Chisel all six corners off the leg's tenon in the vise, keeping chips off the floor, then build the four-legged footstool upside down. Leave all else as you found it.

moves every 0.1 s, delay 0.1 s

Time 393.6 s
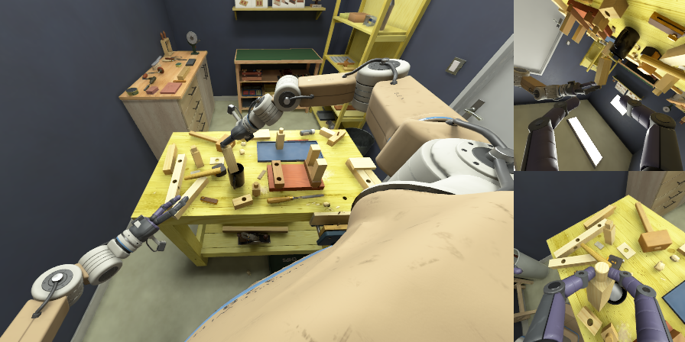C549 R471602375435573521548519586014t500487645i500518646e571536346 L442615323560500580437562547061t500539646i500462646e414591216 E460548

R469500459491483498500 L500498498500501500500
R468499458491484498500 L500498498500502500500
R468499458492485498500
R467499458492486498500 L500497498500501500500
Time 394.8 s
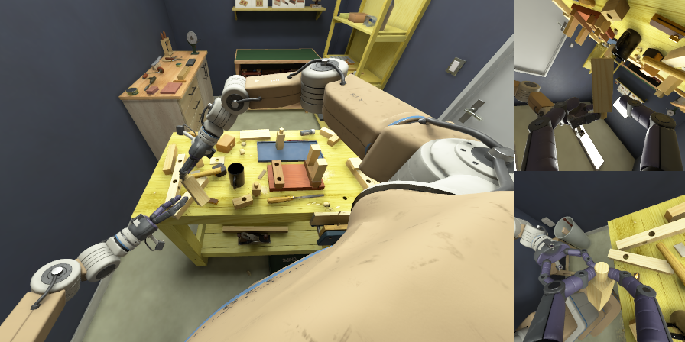C549 R444603340440576474510539592015t500487645i500518646e540535346 L442615324563500578439562549061t500539646i500462646e413588219 E460548

hold
R501499499
hold
R501499499
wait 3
R496497491 Lt500495500i500505500
R491496485501501498500
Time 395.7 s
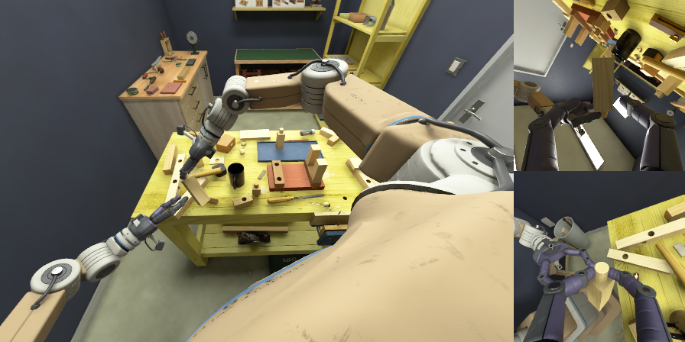C549 R445603341440576474510539592015t500487645i500518646e540536346 L442615324563500578439562549061t500539646i500462646e413588219 E460548

R489496482
R488496481501501498500 Lt500495500i500505500
R489496481500501498500 Lt500495500i500505500
R490496483500501498500
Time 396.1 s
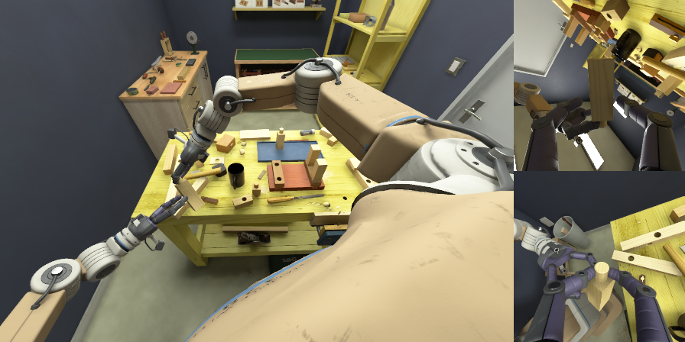C549 R440602334442577476512538592015t500487645i500518646e536535345 L442615324563500578439562549051t500534646i500467646e413588219 E460548

R494497489 Lt500495500i500505500
R498498495500500499500 Lt500495500i500505500
hold
Lt500496500i500505500
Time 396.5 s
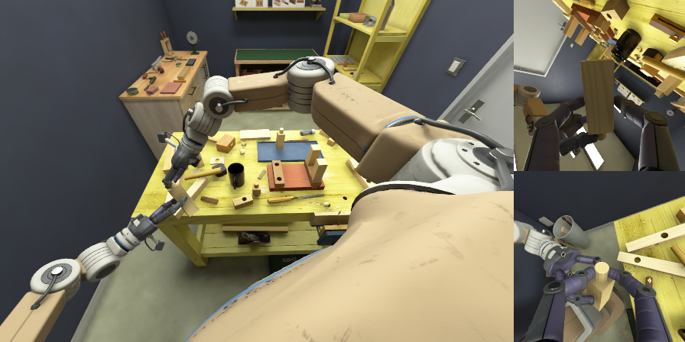C549 R437602330443579476513537592015t500487645i500518646e532534344 L442615324563500578439562549039t500528646i500472646e413588220 E460548

Lt500499500i500501500
Lt500490497i500515496
Lt500480493i500529489
Lt500473488i500538481
Lt500474489i500537482
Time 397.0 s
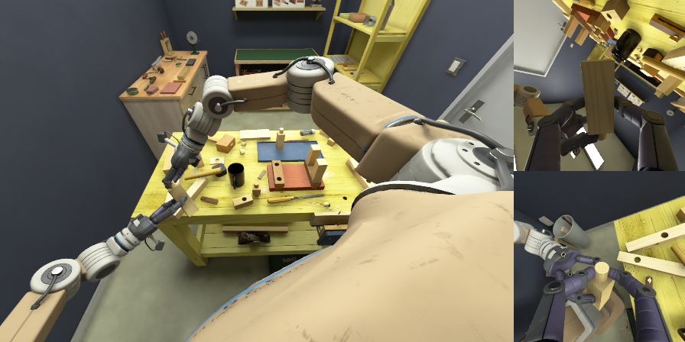C549 R437602330443579476513538592014t500487645i500518646e532534344 L442615324563500578439562549033t500525646i500475646e413588219 E460548

Lt500473489i500538482
hold
Rt500524487i500462478 L502498498t500474489
R501498499
hold
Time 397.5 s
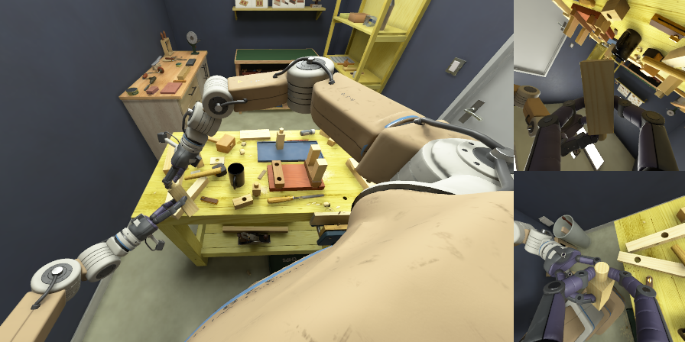C549 R437602330443579476513538592014t500487645i500518646e532534344 L442615324563500578439562549031t500524645i500476646e413588219 E460548

hold
Rt500519491i500470485
Rt500507497i500489496
Rt500499500i500501500
Rt500497500i500503500
Rt500495500i500505500
Rt500480500i500517500
Rt500475500i500520500
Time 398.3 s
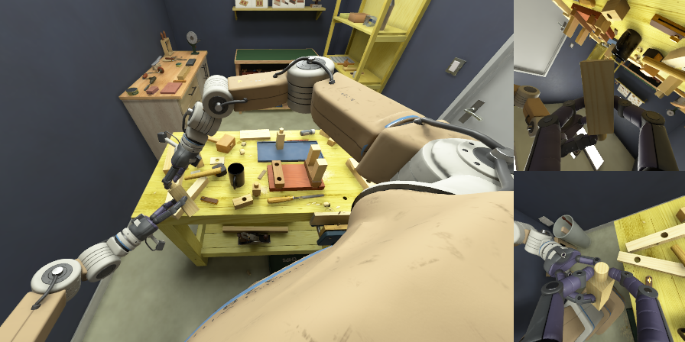C549 R437601330443579476513538592021t500484646i500521646e532534344 L442615324563500578439562549031t500524645i500476646e413588219 E460548

Rt500482500i500514500
Ri500506500
hold
hold
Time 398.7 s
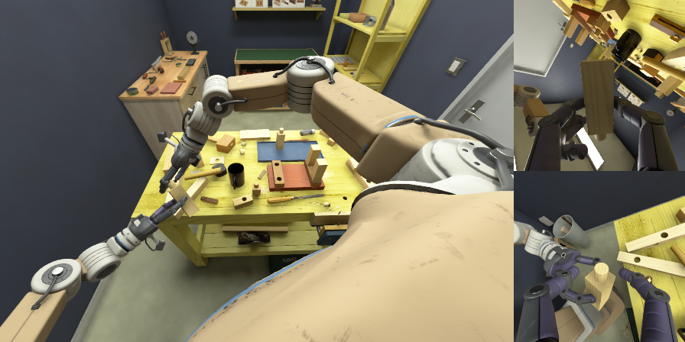C549 R437601330443579476513538592060t500461646i500538647e532534344 L442615324563500578439562549031t500524645i500476646e413588219 E460548

hold
R500498499
R498490502
R496482505501501499500 L501497498499500498500
R500478499506507493500 L501497498492500489500
R506480489512514487500 L501498498484499479500
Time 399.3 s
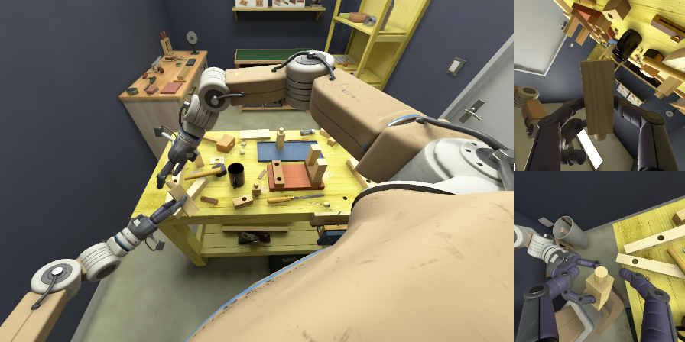C549 R436597332444580478516536592060t500461646i500538647e531532343 L442615324563500578440565548031t500523645i500476646e413588219 E460548

R512484482516519483500 L501498497475498468500
R514488480516520482500e460465471 L501498497469497460500
R512492483514517485500 L501498497468497457500
R509494488511513489500 L501498498468498457500
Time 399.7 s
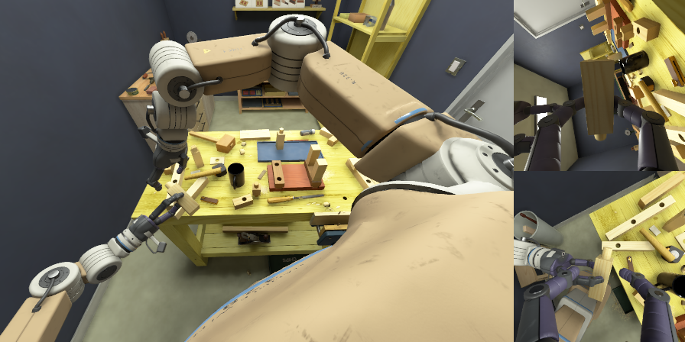C549 R441592327462592509545510589060t500461646i500538647e520518336 L442615324560500580481597514031t500524645i500476646e417591220 E460548

R506496494506507494500e482488482 L502498499468498456500
L502498500468498456500
R503499499500500499500 L503498500468498455500
L502498499469497454500
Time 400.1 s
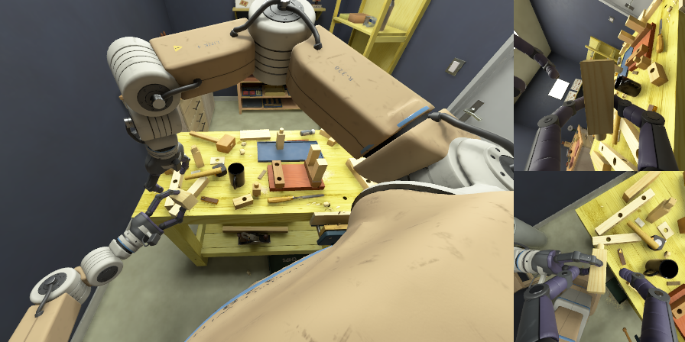C549 R443591325471594519553500585060t500461646i500538647e513512329 L442615324557500582545584469031t500524645i500476646e422593220 E460548

L501498498470497455500
L502498498471498456500
L502497498477498464500
L501498498482498473500
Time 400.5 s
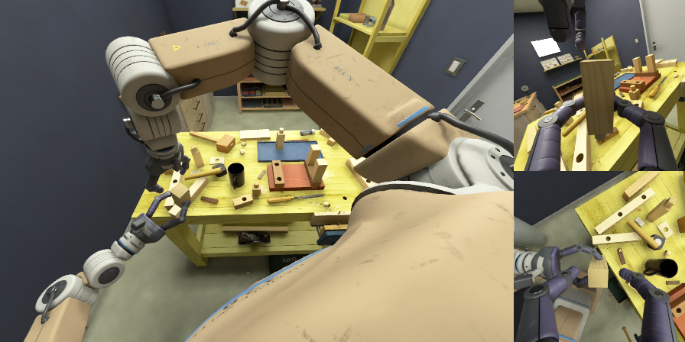C549 R443591325471594519553500585060t500461646i500538647e512512329 L442615324554500584582521447031t500523645i500476646e427595221 E460548

L501498499491499486500
L501498499
hold
L501498499500500500500
hold
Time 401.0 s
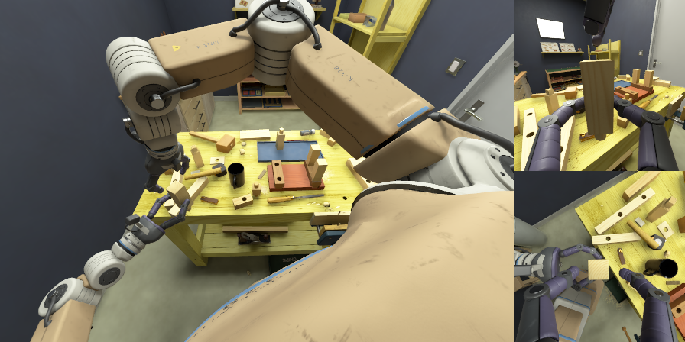C549 R443591325471594518553500585060t500461646i500538647e512512328 L442615324553500585585499447031t500523645i500476646e430596221 E460548

hold
L501497498
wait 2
R502499499
hold
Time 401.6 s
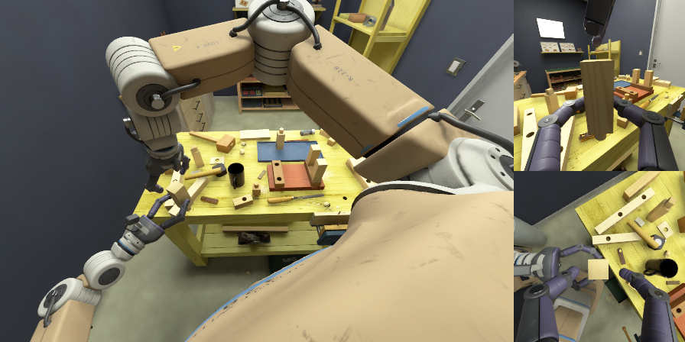C549 R443591325471594518553500585060t500461646i500538647e512512328 L442615324553500585585499447031t500523645i500476646e430596221 E460548

hold
hold
R500509498500497500500t500505500i500495500
R499520498499495500500
R500523498499496500500t500505500i500495500
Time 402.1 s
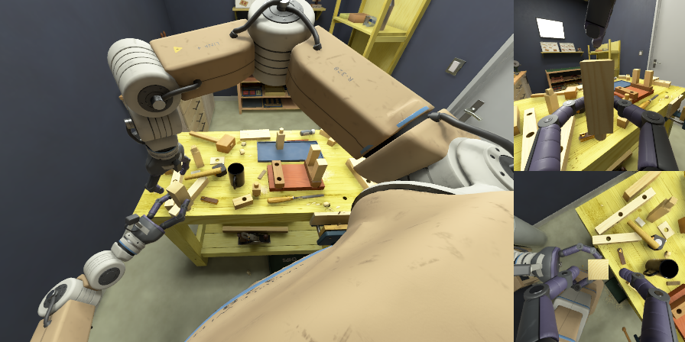C549 R443593325471594518551500586059t500462646i500538647e512513329 L442615324553500585585499447031t500523645i500476646e430596221 E460548

R500522499500498500500t500505500i500495500
R501520499t500505500i500495500
R501519499t500505500i500495500
R501511498t500505500i500495500
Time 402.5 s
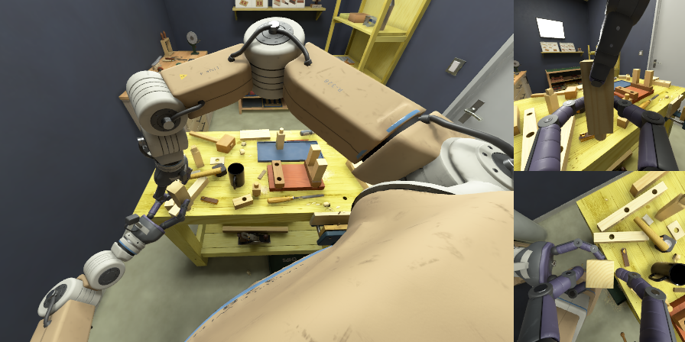C549 R443603324471594516548500588046t500469646i500532647e511520330 L442615324553500585585499447031t500523645i500476646e430596221 E460548

Rt500505500i500495500
Rt500505500i500495500
Rt500505500i500495500
Rt500504499i500493499
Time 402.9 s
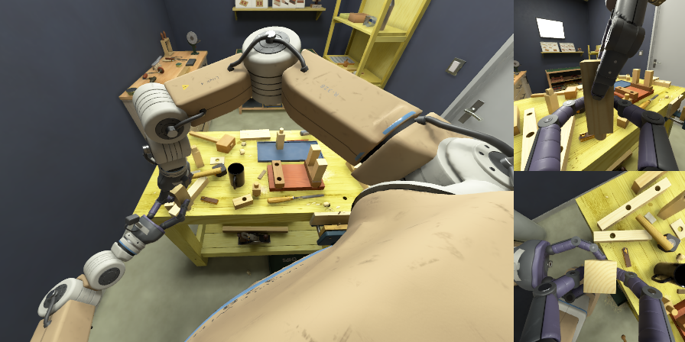C549 R443606324471594516548500588036t500475646i500527647e511522330 L442615324553500585585499447031t500523645i500476646e430596221 E460548

Rt500514495i500478492
Rt500524490i500465484
Rt500526488i500461481
Rt500527488i500461481 Lt500480493i500530488
Lt500493498i500511497
Lt500501500i500499500
Lt500503500i500497500
Lt500505500i500495500
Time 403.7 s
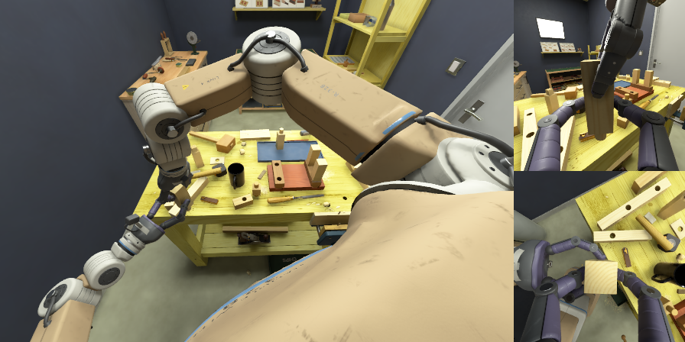C549 R443606324471594516548500588031t500477645i500525646e511522330 L442615324553500585585500447034t500525646i500475646e430596221 E460548

Lt500514500i500487500
hold
Lt500508500i500492500
hold
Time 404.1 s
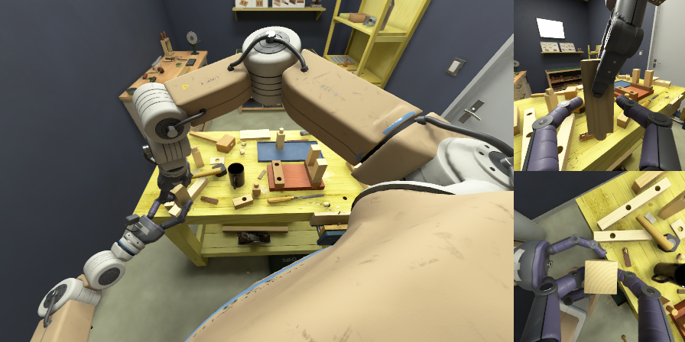C549 R443606324470594516548500588031t500477645i500525646e511522330 L442615324553500585585499447055t500536646i500465646e430596221 E460548

hold
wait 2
R503499501
R509499511
R516498522500501500500
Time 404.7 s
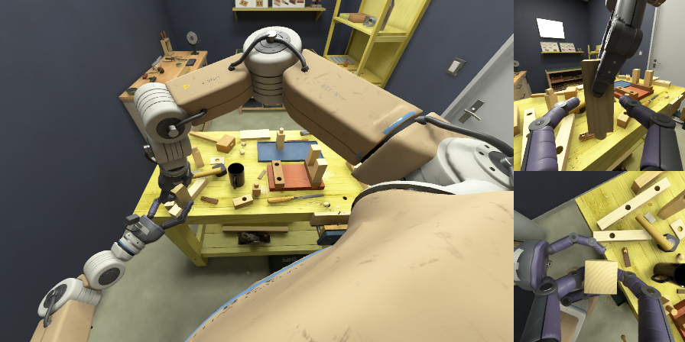C549 R443606325470594516548500588031t500477645i500525646e511522331 L442615324553500585585499447060t500538646i500462646e430596221 E460548

R526498532500503500500
R534498537500507500500
R539498537500512500500 L502498499
R542498534500516500500
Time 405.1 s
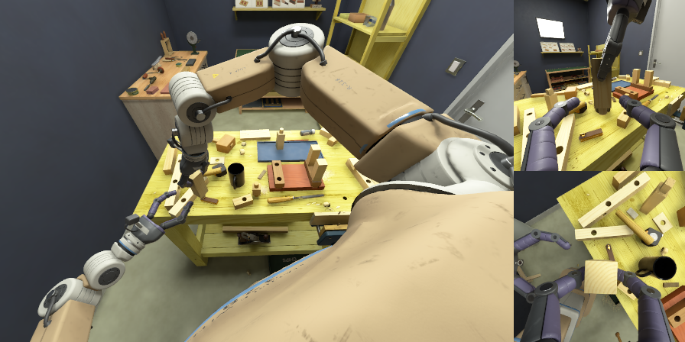C549 R455606339472594518555500584031t500477645i500525646e522521338 L442615324553500585585499447060t500538646i500462646e430596220 E460548

R544498532500518500500
R545499531500519500500
R544499531500520500500
R544498531500520500500
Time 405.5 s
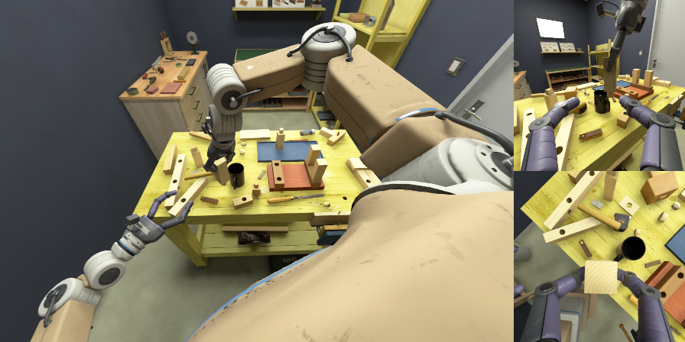C549 R473606354477594525575501566031t500477645i500525646e537522344 L442615324553500585585499447060t500538646i500462646e430596220 E460548

R543497531501519500500
R543498530501519500500
R544498531500520500500e528500502
R542499530500519500500e525501501
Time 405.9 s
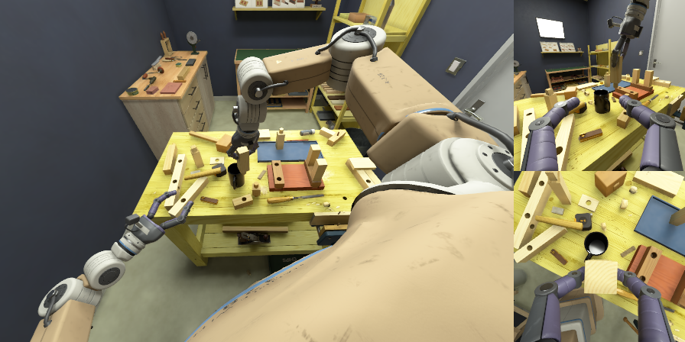C549 R492606368484594531591501542031t500477645i500525646e551523347 L442615324553500585585499447060t500538646i500462646e430596220 E460548

R543500531500518500500e524503500
R543503532500516500500e523504499
R542505532500514500500
R541508531501512499500
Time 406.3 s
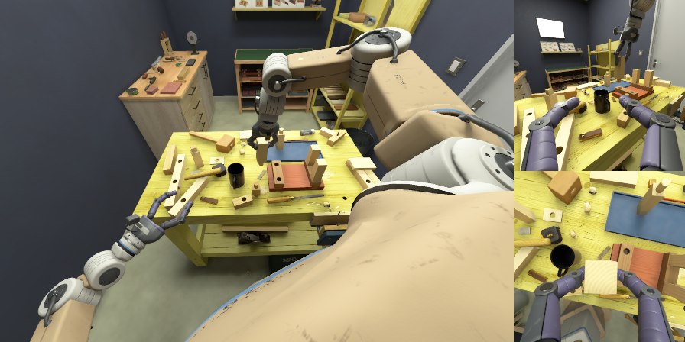C549 R510607382492594533598502518031t500477645i500525646e563524347 L442615324553500585585500447060t500538646i500462646e429596220 E460548

R539513530501510499500
R534516527501507500500
R524519518501504500500
R512519509501502500500
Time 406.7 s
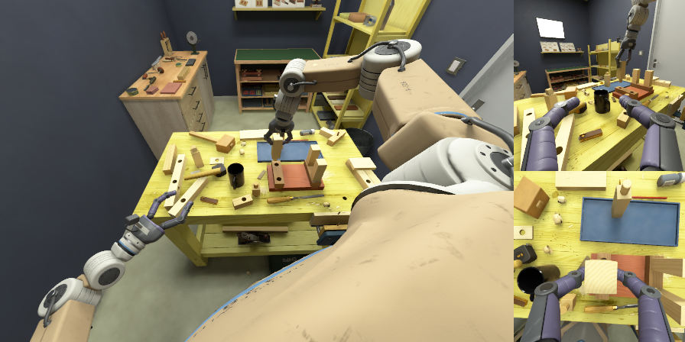C549 R526614395497594534600502505031t500477645i500525646e571528346 L442615323553500585585499447060t500538646i500462646e429596220 E460548

R504516502
R500511499
R500504497
R500500497
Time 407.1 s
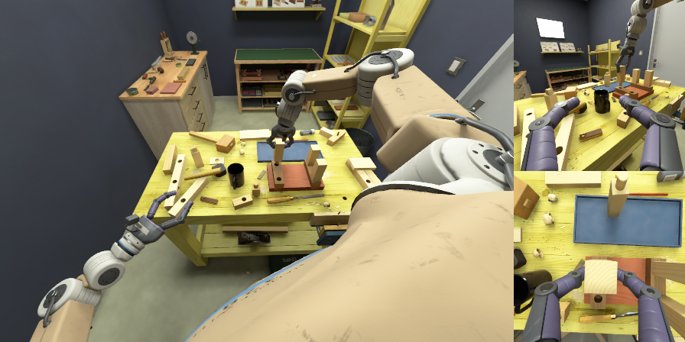C549 R528621397497594534600501504031t500477645i500525646e571532346 L441615323553500585585499447060t500538646i500462646e429596220 E460548

hold
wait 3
R499497498
R498497498 L499498498
hold
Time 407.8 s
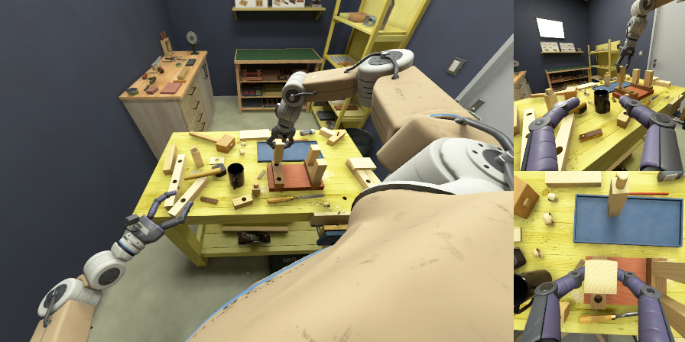C549 R528621397497594534600502504031t500477645i500525646e571532346 L442615323553500585585499447060t500538646i500462646e429596220 E460548

hold
hold
R500500498
R500502498500500499500
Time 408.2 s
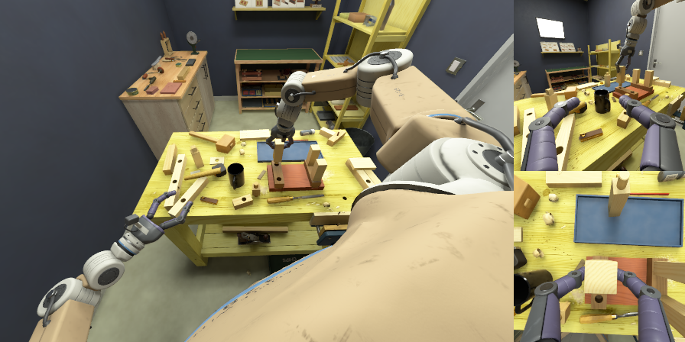C549 R527621397497594534600502504031t500477645i500525646e571532346 L441615323553500585585500447060t500538646i500462646e429596220 E460548

R500504498
R500504497
R500503498
R500503498
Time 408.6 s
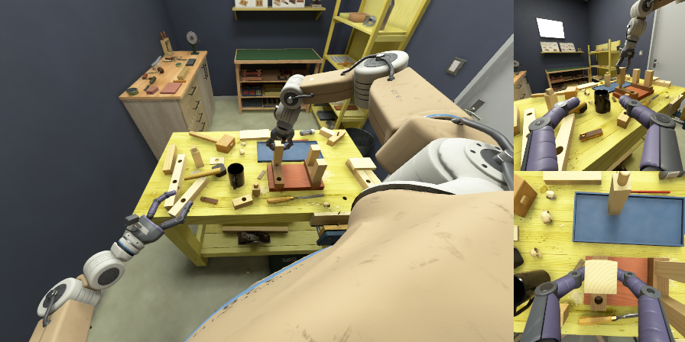C549 R527624397498594534600501504031t500477645i500525646e570533346 L441615323553500585585499447060t500538646i500462646e429596220 E460548

R500504498
R500504498
R500502498
hold
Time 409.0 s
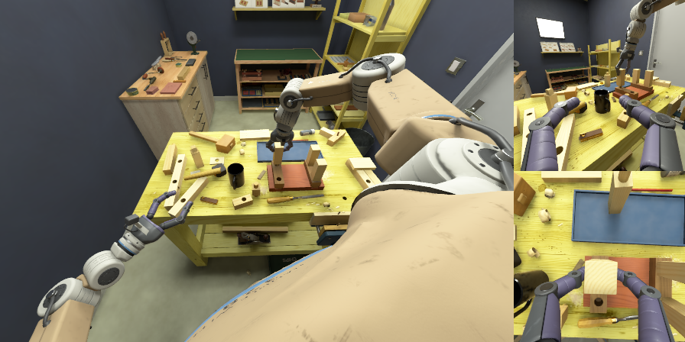C549 R527626397498594534600501504031t500477645i500525646e569534347 L441615323553500585585499447060t500538646i500462646e429596220 E460548

hold
R500503498
R500506498499500500500
R500507499
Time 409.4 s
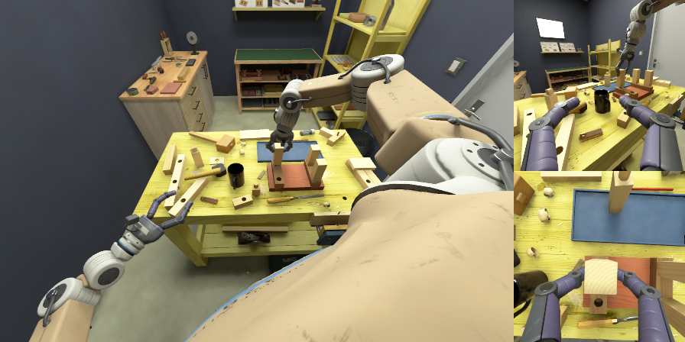C549 R527627397498594534600501504031t500477645i500525646e569534347 L441615324553500585585500447060t500538646i500462646e429595221 E460548

R500507499
R500507498
R500506497
R500504498
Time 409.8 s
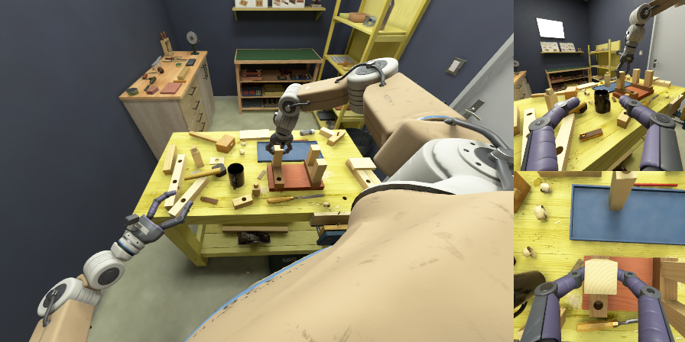C549 R527630397498594533600501504031t500477645i500525646e568536347 L441615324553500585585500447060t500538646i500462646e429595221 E460548

R500503498
hold
R501503497
hold
Rt500525490
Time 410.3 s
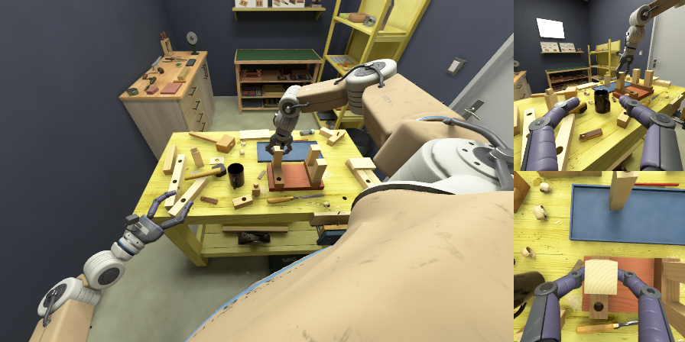C549 R527631398498594534600501504031t500478645i500525646e567537347 L441615324553500585585500447060t500538646i500462646e429595221 E460548

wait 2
R500501497t500513496i500478493 L500498498506500510500
R500499497t500501500i500499500 L500498498513500521500
Rt500498500i500502500 L500498498519500531500
Rt500496500i500504500 L500498498524500537500
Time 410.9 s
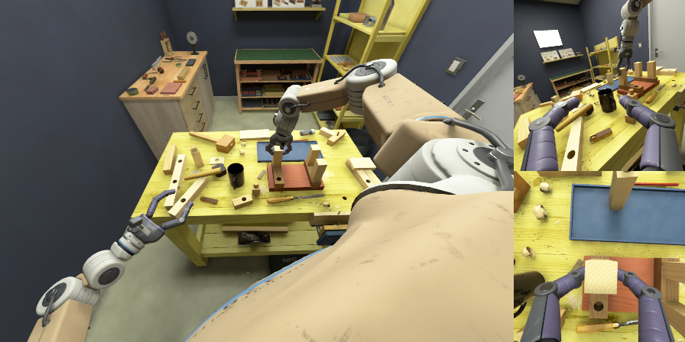C549 R527631397498594533600501504034t500476646i500527646e567537347 L441615324553501585583524449060t500538646i500462646e428596220 E460548

Rt500490500i500508500 L501498497525500539500
R500496498t500489500i500508500 L500498497525500540500
R500485498t500493500i500505500 L501498497526500540500
R501472499 L500498498526500541500
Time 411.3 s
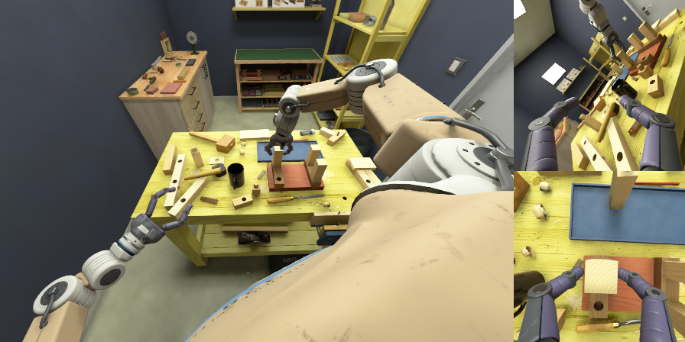C549 R527630397498594533600501504051t500466646i500534646e568537347 L441615323553500585550580469060t500538646i500462646e426596217 E460548

R501461502503500500500 L500498498525500540500
R503459509506500500500i500499500 L500498498525500540500
R507474524514499501500 L500499497525500541500
R510495538521498501500 L500498498525500541500
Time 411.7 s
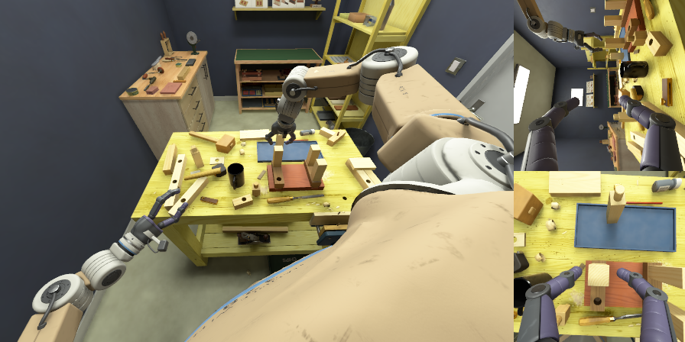C549 R528615401497592540600501504052t500465646i500534646e572531346 L442615323553500585494600504060t500538646i500462646e423596215 E460548

R512507545525497501500e508512498 L501499499525500540500
R512510547527497502500 L500499499525500539500
R512509546527497502500 L500498498520500531500e496498500
R513508545527498502500e498532499 L500498497515500523500
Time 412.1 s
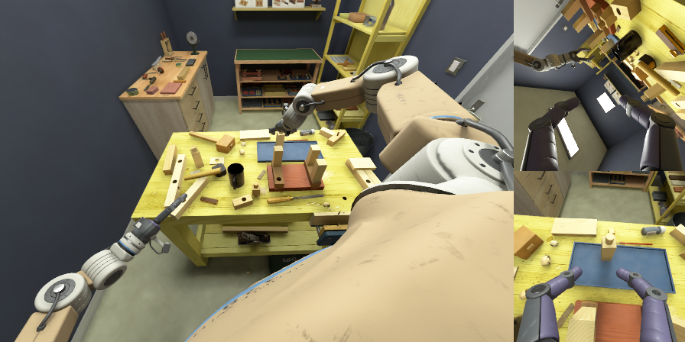C549 R533618421493573568600501509052t500465646i500534646e576535345 L441615323553500585442573536060t500538646i500462646e419596212 E460548

R511506537522498502500 L501498497508500513500
R509504525516498501500
R504501512510498500500 L500499498
hold
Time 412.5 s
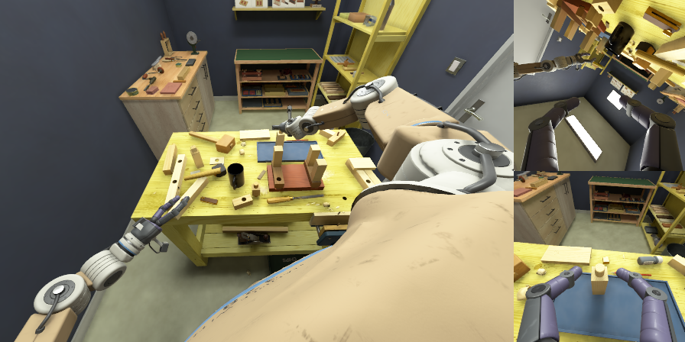C549 R537621436491552585599500511052t500465646i500534646e574545345 L442615323553501585431559542060t500538646i500462646e418596211 E460548

hold
hold
hold
hold
R499508504t500504500i500495500
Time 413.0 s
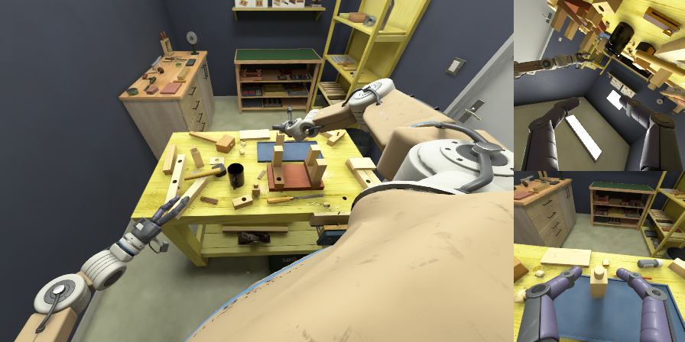C549 R537621437490550586599499512052t500465646i500534646e574546345 L442615323553501585431559542060t500538646i500462646e418596212 E460548

R499517509
R498518509t500504500i500495500
R498515507t500504500i500495500
R499512506t500504500i500495500
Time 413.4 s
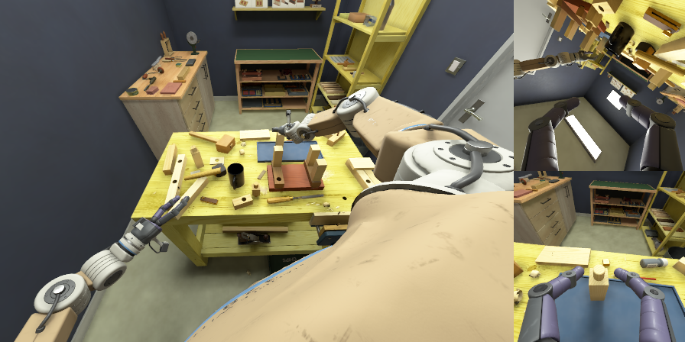C549 R536627440490550586599499512044t500469646i500530647e568552345 L442615323553501585431559542060t500538646i500462646e418596212 E460548

R500511505t500504500i500495500
R500505502t500504500i500495500
Rt500504500i500495500
Rt500504500i500495500
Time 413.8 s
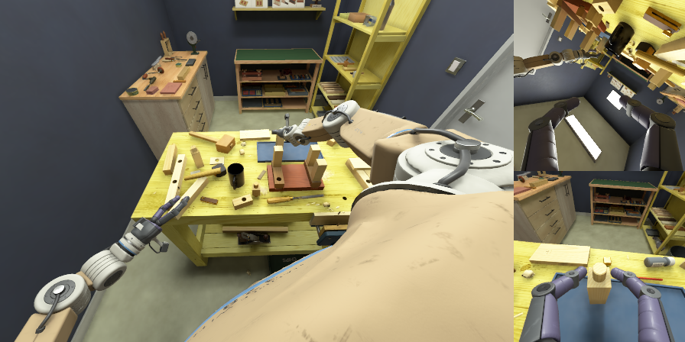C549 R536632443490550586599500512034t500474646i500524647e561559344 L442615323553501585431559542060t500538646i500462646e418596211 E460548

R500498497t500504500i500495500
Rt500504500i500495500
Rt500504500i500495500
Rt500504500i500495500
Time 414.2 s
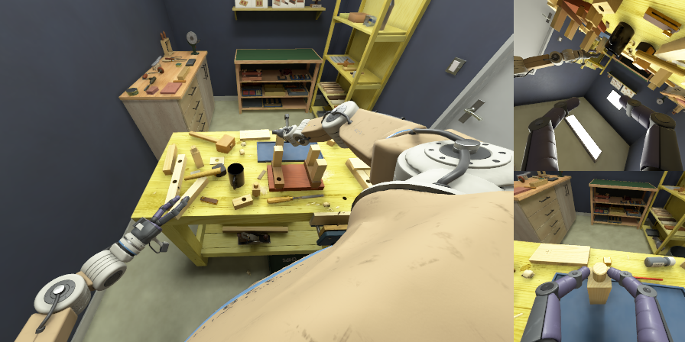C549 R536633443490550586599500512024t500479646i500519647e561559344 L442615323553501585431559542060t500538646i500462646e418596211 E460548

Rt500504500i500495500
Rt500503499i500494498
Rt500513495i500479490
Rt500522490i500467481
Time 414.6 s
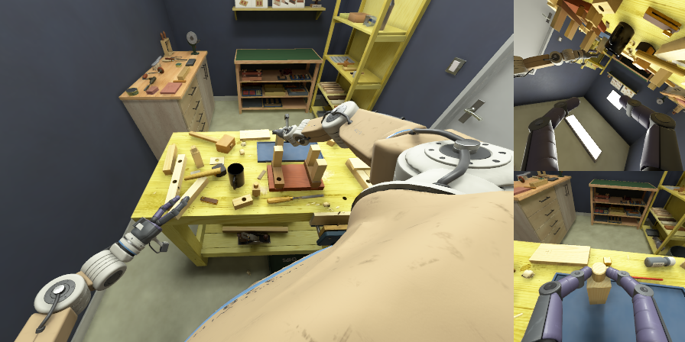C549 R536633443490550586599500512019t500481646i500516647e561559344 L442615323553500585431559542060t500538646i500462646e418596212 E460548

Rt500525487i500464478
Rt500525487i500464479
R501496497
Rt500524488
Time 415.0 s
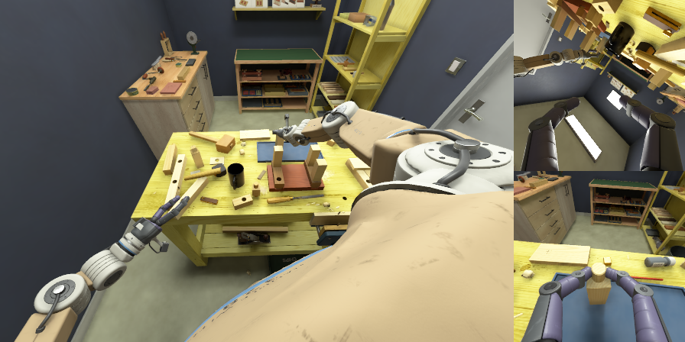C549 R536633443490550586599500512015t500483645i500514646e561559343 L442615323553501585431559542060t500538646i500462646e418596211 E460548

hold
hold
R499491497
R500483496
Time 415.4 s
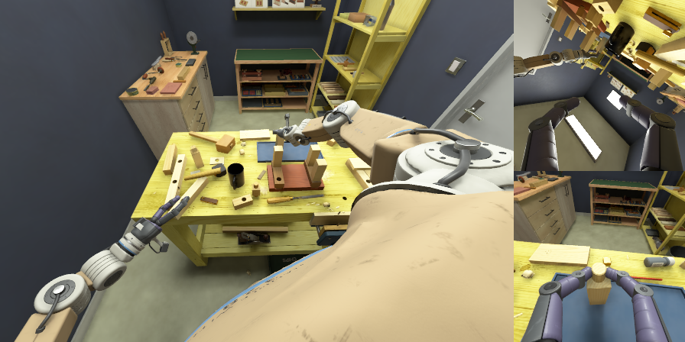C549 R536632443490550586599500512015t500483645i500515646e562559344 L442615323553501585431559542060t500538646i500462646e418596211 E460548

R501468492
R502455485
R501447480
R497447477499499500500
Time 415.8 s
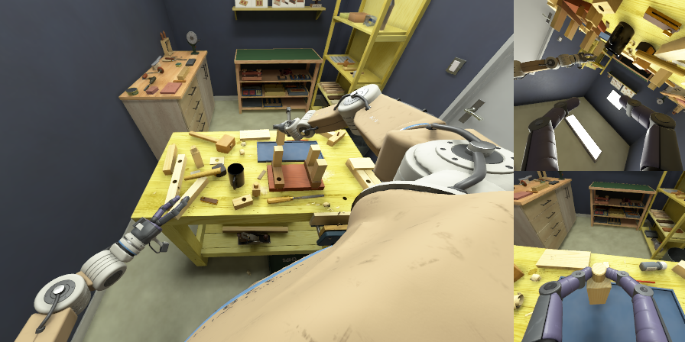C549 R537621440490550586599499512015t500483645i500515646e571547345 L442615323553500585431559542060t500538646i500462646e418596211 E460548

R487453472498497499500
R478462467496494497500
R469474463495492496500
R463486461494491496500
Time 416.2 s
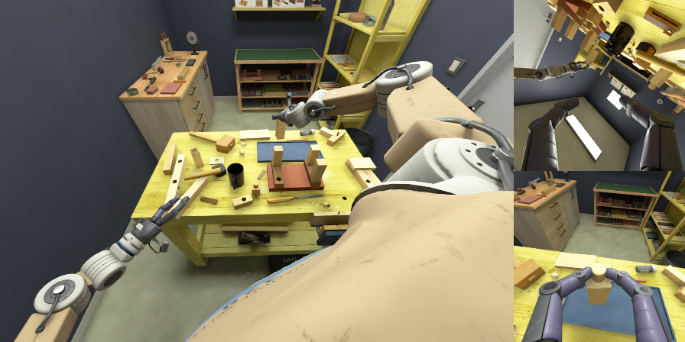C549 R531602429487553584599498516015t500483645i500515646e583536342 L441615323553500585431559542060t500538646i500462646e418596212 E460548

R460494461493490496500
R459498462493490496500e479490507
R458499462493490496500
R457499461493490495500
